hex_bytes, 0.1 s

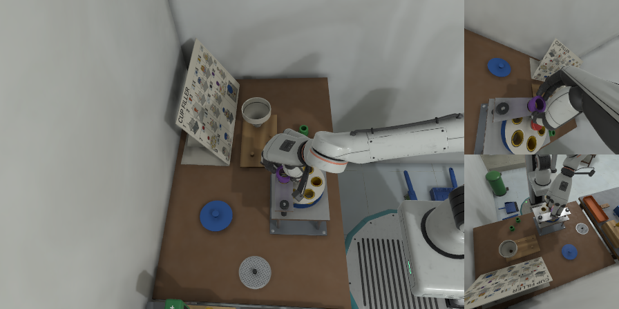R 64 941 536, 12 98 13, -78 1 63, 43, tips 22 34 176, 33 99 178, 9 98 178, -14 60 80, -31 59 72. Base. Camera 1173, -8 84 54, 100 10 0

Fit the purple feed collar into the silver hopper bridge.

7F880880B800800800CB4800800800800800800800800800800800800800800800800800800
